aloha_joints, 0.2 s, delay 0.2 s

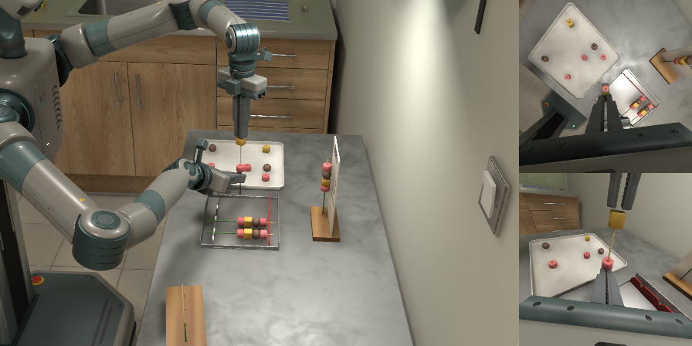R joints 76 47 -92 121 -148 30 50, 638 -28 60, 54 72 -43, 80 -60 0, 2. L joints 110 9 -96 76 110 -92 120, 639 -27 202, 0 0 -100, 80 -60 0, 7. Torso joints 577. Base. Camera 695 -1573 1005, 0 86 -51, 100 2 3
[1.929, 0.150, -1.678, 1.324, 1.925, -1.604, 2.090, 0.05, 1.322, 0.813, -1.598, 2.112, -2.591, 0.517, 0.869, 0.01, 0.577, 0.000, 0.000, 0.000]

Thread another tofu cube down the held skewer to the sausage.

[1.905, 0.153, -1.715, 1.345, 1.914, -1.557, 2.094, 0.07, 1.327, 0.811, -1.605, 2.105, -2.583, 0.515, 0.866, 0.00, 0.576, 0.000, 0.000, 0.000]
